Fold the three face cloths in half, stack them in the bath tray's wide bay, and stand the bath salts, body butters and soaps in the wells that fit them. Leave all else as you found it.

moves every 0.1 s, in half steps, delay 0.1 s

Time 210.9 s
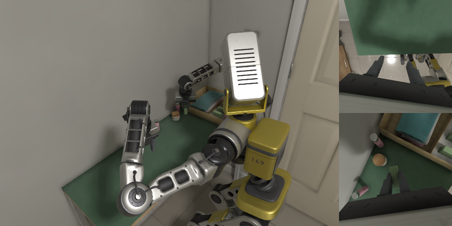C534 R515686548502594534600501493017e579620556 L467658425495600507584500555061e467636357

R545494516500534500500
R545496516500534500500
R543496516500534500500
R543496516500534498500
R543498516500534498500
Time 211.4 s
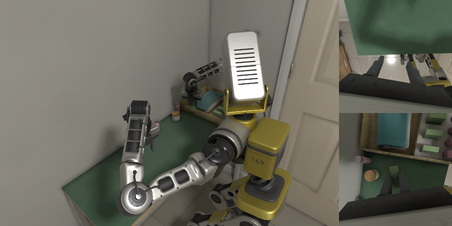C534 R527685553512594532593501462017e587619557 L467658425495600507584500555061e467636357

R543498516500534500500
R541498518500534500500
R541498518500536500500
R541498518500536500500
R539500518500534500500
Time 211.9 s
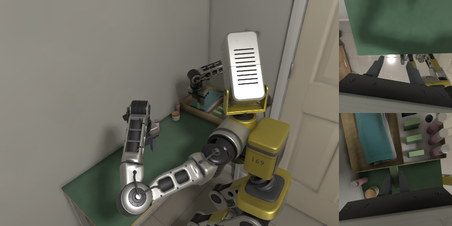C534 R539685557522594526575501434017e595621558 L467658425495600507584500555061e467636357

R539500518502534498500
R539500518502534498500e528504499
R537498520500534500500e530502498
R535500520500534500500
R535500520500534500500
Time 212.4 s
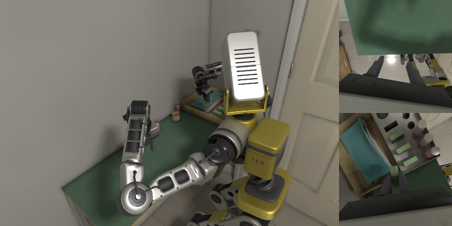C534 R550685563530594517548501412017e605624558 L467658425495600507584500555061e467636357

R535500520500534500500
R535500520500534500500
R535500520500534500500
R535500520500534500500
R533500520500534500500
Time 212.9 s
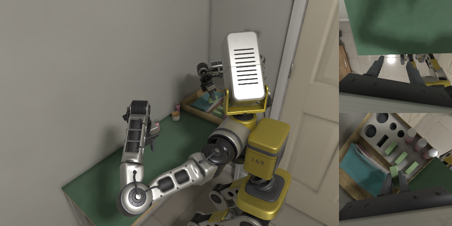C534 R559685568533594507520501402017e611627558 L467658425495600507584500555061e467636357

R533500520500534500500
R535502520500534500500
R535502522502534498500
R535500522502534498500
R535500520500534500500
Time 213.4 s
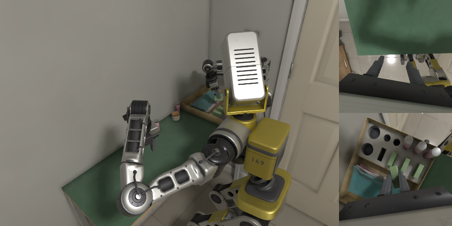C534 R569685574534594496485501401017e619632557 L467658425495600507584500555061e467636357

R537500520500534500500
R537502520500534500500
R537502520500534500500
R541504518500534500500
R543504518500532500500
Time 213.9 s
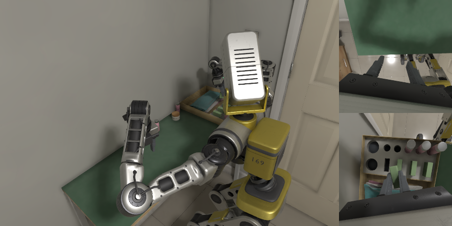C534 R578686579531594486457501410017e625635555 L467658425495600507584500555061e467636357

R543508516500528500500
R541514516502526500500
R531518512502524500500
R522520507500520500500
R510530503500512498500
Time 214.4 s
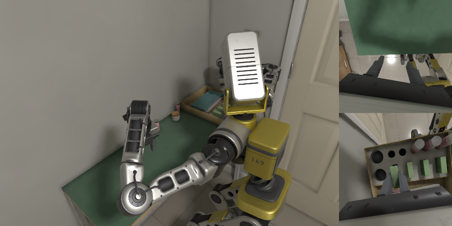C534 R588689583526594479435501424017e632640552 L467658425495600507584500555061e467636357

R502538500
R500534500500500500500
R500526500
R500518500
R500512500
